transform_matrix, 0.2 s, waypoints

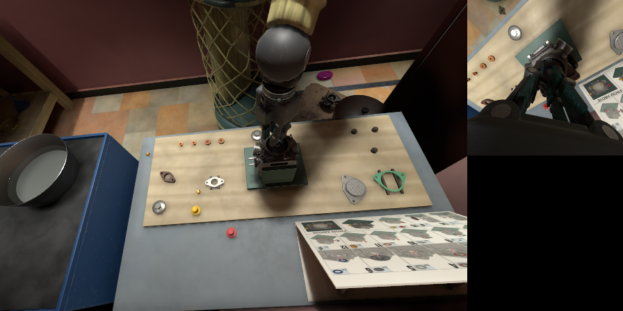R 613 -571 195, 0 0 -100, 99 -13 0, 17. Camera 785 -843 670, -39 29 -87, 74 67 -10
matrix: 0.134 0.991 -0.001 0.613 0.991 -0.134 -0.001 -0.571 -0.001 -0.001 -1.000 0.195; gripper: 0.017

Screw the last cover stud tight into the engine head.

matrix: -0.347 0.938 -0.001 0.627 0.938 0.347 -0.001 -0.562 -0.001 -0.001 -1.000 0.196
